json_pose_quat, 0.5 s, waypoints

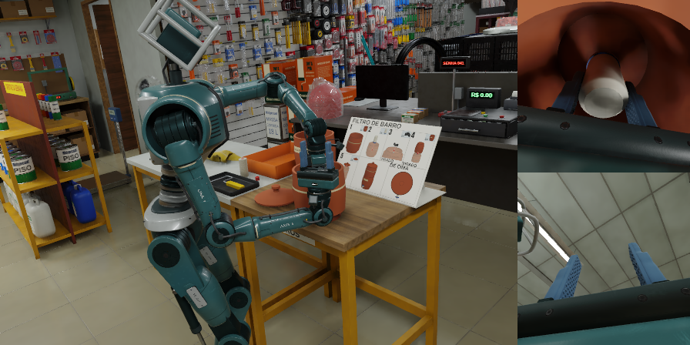R 422 -170 332, -1 1 100, 85 -53 1, 66. L 456 92 116, 0 0 -100, -3 -100 0, 53. Base. Camera 288 -1309 643, -3 95 -31, 99 -1 -11
{"right": {"position": [0.422, -0.170, 0.332], "rotation": [0.485, 0.001, -0.005, -0.874], "gripper": 0.066}, "left": {"position": [0.456, 0.092, 0.116], "rotation": [0.002, 1.000, -0.016, -0.002], "gripper": 0.053}, "base": [0.000, 0.000, 0.000]}

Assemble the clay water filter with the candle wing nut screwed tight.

{"right": {"position": [0.420, -0.170, 0.333]}, "left": {"position": [0.453, 0.088, 0.316], "rotation": [0.003, 0.967, 0.255, 0.002], "gripper": 0.043}}
